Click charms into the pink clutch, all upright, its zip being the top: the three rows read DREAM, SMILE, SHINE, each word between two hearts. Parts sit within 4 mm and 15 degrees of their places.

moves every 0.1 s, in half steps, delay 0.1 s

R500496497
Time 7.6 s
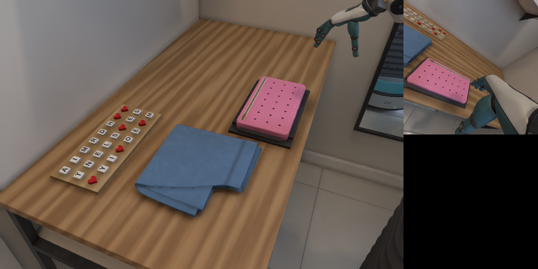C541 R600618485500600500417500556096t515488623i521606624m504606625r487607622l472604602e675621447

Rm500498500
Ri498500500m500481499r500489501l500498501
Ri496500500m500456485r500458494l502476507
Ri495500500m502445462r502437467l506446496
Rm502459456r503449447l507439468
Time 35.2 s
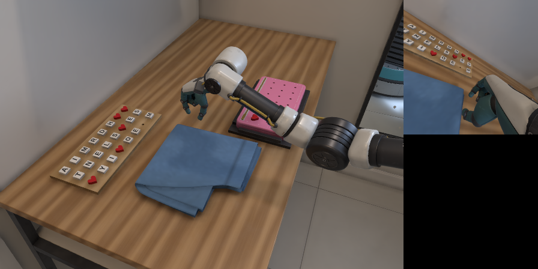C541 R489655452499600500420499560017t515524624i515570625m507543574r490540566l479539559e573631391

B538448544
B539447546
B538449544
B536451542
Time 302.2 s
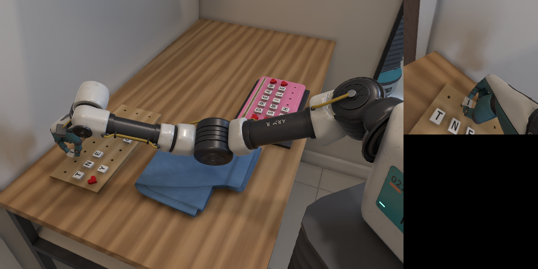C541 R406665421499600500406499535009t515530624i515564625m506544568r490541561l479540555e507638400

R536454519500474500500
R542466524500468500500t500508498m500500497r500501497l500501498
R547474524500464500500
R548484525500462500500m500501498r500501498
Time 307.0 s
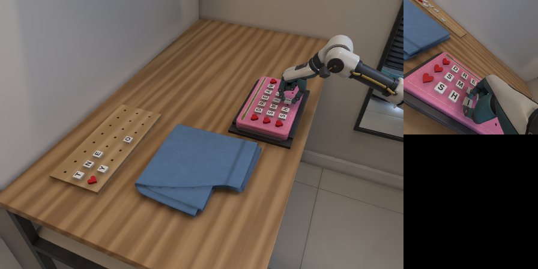C541 R571663482497600500408497540010t515530624i515565625m507545563r490542556l478542551e658634427

R502506497
R502506497
R502506497
R501500498
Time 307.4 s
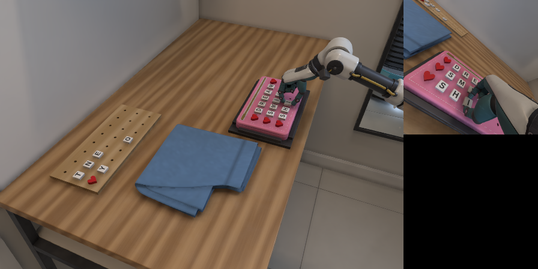C541 R572665482497600500408497539010t515530624i515565625m507545563r490542556l478542551e659635426

hold
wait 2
Rt501504499i501495499
Rt499500500i500499500
Rt500498500i500502500
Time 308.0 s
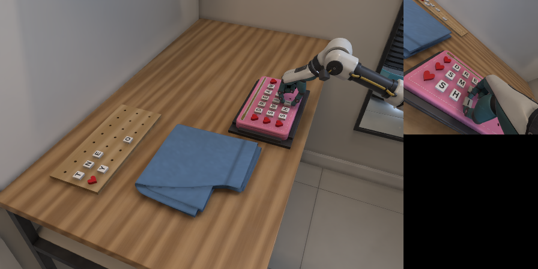C541 R571665482497600500408497539010t515530624i515565625m507545563r490542556l478542551e658635426

Rt500496500i500504500
Rt500496500i500505500
Rt500496500i500503500m500500501r500500501l500500501
R502496497i500502500m500499504r500499502l501499502
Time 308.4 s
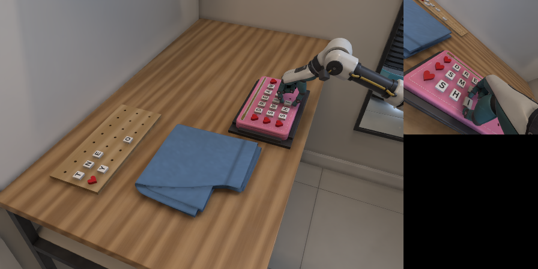C541 R571665482497600500408497539016t514526625i515568625m507545563r490542556l478542551e658635426

Ri500502500
Ri500503500r500500502l500500501
Rr500500501l500500501
R501488498
R501476498
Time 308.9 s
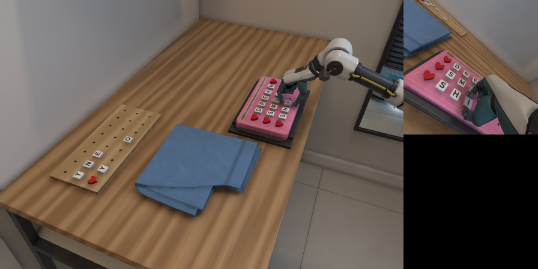C541 R572665482497600500408497539017t514524624i515569625m507544566r490542559l478541553e658635426

R508470496
R523476489501500498500m500500503r500500502l500500502
R532488486500500497500i500499500m500499505r500499505
R533496489m500500505
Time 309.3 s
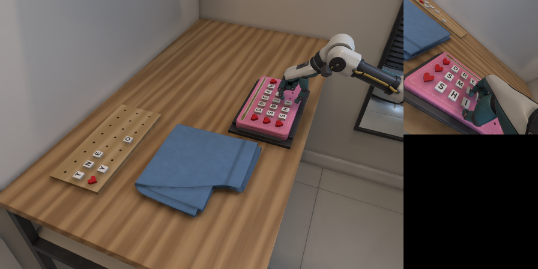C541 R574661481498600501408498539019t514524624i515571625m507544568r490541560l478541555e664630429

R523502492t501500500m500500504r500499504l500500502
hold
Rm500500502r500500502
R501496496l501498503
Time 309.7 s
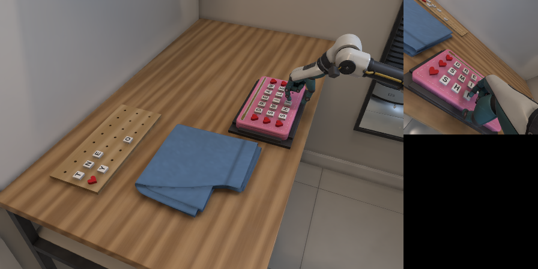C541 R577662481498600500408498539018t515524625i515570625m507544573r490540565l478541557e669627430

hold
hold
hold
hold
hold
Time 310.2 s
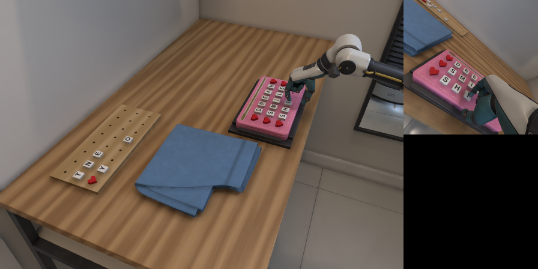C541 R577662480498600500408498539018t515524624i515570625m507544574r490540566l479539559e669626430

R502496497
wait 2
R502510497
R502524497
R502532497
R505536496500500497500
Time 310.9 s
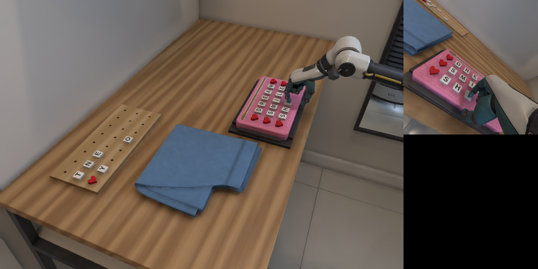C541 R577663480497600501408497539017t515524624i515569625m507544574r490540566l479539559e669627430

R505536496
hold
Ri500502502
R507534498i500503502
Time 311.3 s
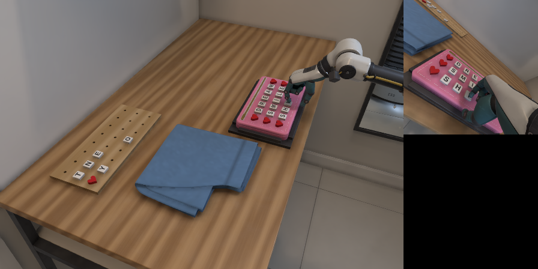C541 R577664480495600502408495539017t515524624i515568624m507544574r490540566l479539559e669628430

hold
R507516498i500504503
R507484498i500505503
R495462496498504493500
R475452494500508497500
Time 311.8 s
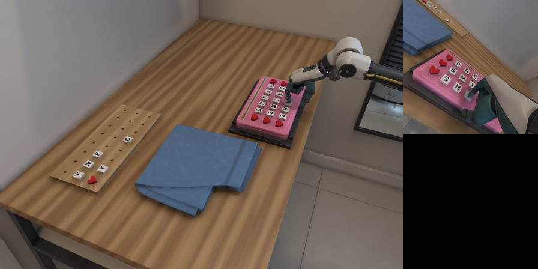C541 R577663480497600501408497539018t515524624i515570626m507544574r490540566l479539559e669627430

R452456485500516497500i500499499
R429468482500522497500i500498498
R407480481500528500500
R391490480500532500500i500499499
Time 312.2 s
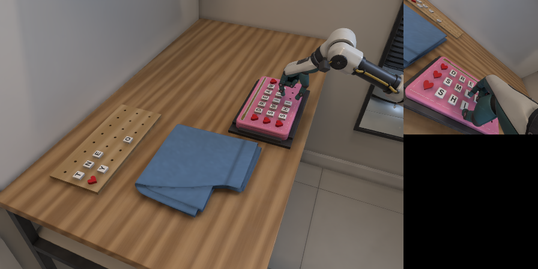C541 R569656479499600500412499548018t515524624i515571626m507544574r490540566l479539559e654635426

R388496480501534498500
R395496480501532498500
R414496482503526500500
R435496487503520500500
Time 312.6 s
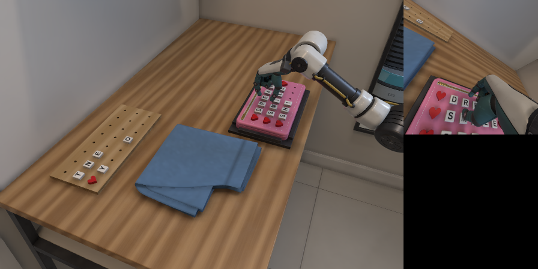C541 R546655476499600500426500567018t515524624i515570625m507544574r490540566l479539559e618636409

R460496493503512500500
R482496497503506500500
hold
hold
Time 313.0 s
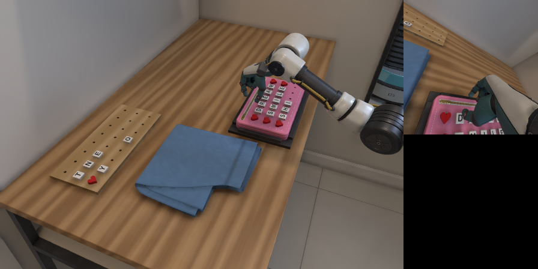C541 R538655475500600501431499572018t515524624i515570625m507544574r490540566l479539559e612633406

hold
R501496496
B504499503
B510499510
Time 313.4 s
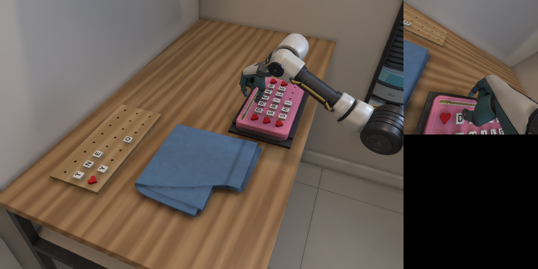C541 R537655474499600501431499572018t515524624i515570625m507544574r490540566l479539559e611633406

B517498517
B523497524
B530496530
B535495536
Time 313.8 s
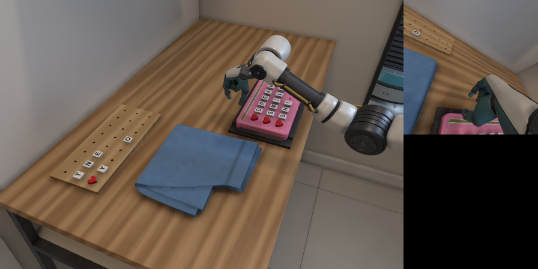C541 R521655470499600501427499568018t515524624i515570625m507544574r490540566l479539559e601633405

B539495540
B543495543
B545495545
B546495546
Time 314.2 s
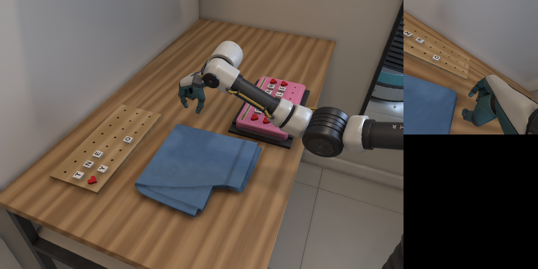C541 R486655457499600501419499559018t515524624i515570625m507544574r490540566l479539559e574633403

B545495546
B544495545
B542496543
B539496540
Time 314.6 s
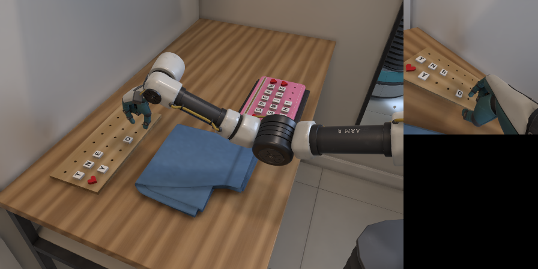C541 R448655438499600501412499547018t515524624i515570625m507544574r490540566l479539559e543633396

B534496535
B529496529
B524497524
B517498517
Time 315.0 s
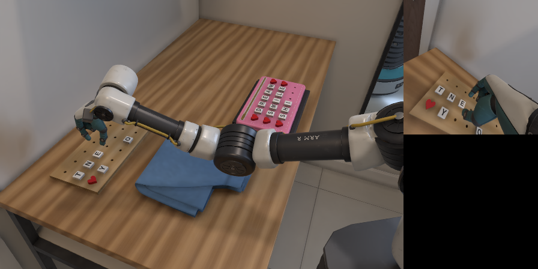C541 R423655420499600501408499538018t515524624i515570625m507544574r490540566l479539559e520633388

B509499510
hold
hold
hold
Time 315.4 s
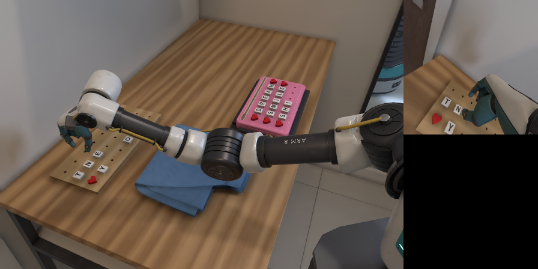C541 R417655415499600501407499536018t515524624i515570625m507544574r490540566l479539559e513633384

hold
hold
hold
hold
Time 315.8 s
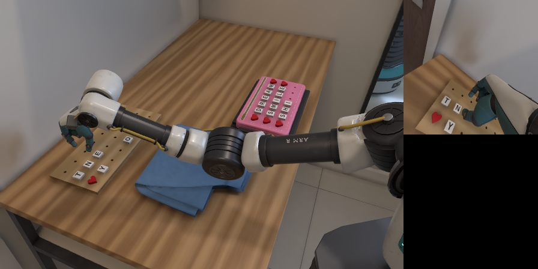C541 R417655415499600501407499536018t515524624i515570625m507544574r490540566l479539559e513633384

hold
hold
hold
R504516501
R505534504500502500500
